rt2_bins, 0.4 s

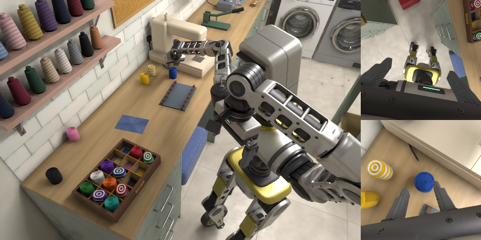R -38 -832 117, -11 -53 -84, -98 20 0, 48. L 267 83 482, 0 0 -100, 0 -100 0, 110. Base. Camera 582 379 993, -34 -61 -71, -88 48 1

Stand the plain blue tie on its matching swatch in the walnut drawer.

0 123 124 121 128 128 127 145 128 128 128 128 128 128 0 128 128 128
